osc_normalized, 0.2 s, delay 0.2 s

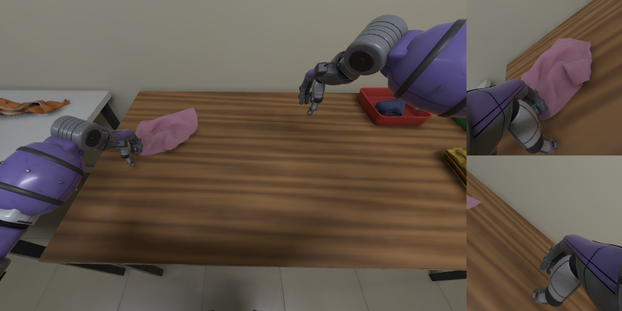R 610 -216 183, 0 0 -100, 99 12 0, 35, tips 15 22 124, 21 72 125, 4 72 125, -13 73 122. L 555 338 17, -5 0 -100, -100 -3 5, 49, tips 14 -15 124, 21 -79 125, 4 -79 125, -13 -79 122. Base. Head 0 52. Camera 168 0 506, 62 0 -78, 0 -100 0

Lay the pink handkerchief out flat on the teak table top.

[0.000, 0.000, 0.000, 0.000, 0.000, 0.000, 0.26, 0.000, 0.000, 0.000, 0.000, 0.000, 0.000, 0.000, 0.000, 0.000, 0.000, 0.000, 0.000, -0.122, -0.012, 0.000, 0.000, 0.000, 0.000, -0.03, 0.000, 0.000, 0.000, -0.006, -0.006, 0.001, -0.006, 0.000, -0.001, 0.000, 0.000, 0.000, 0.000, 0.000, 0.000, 0.000, 0.000]
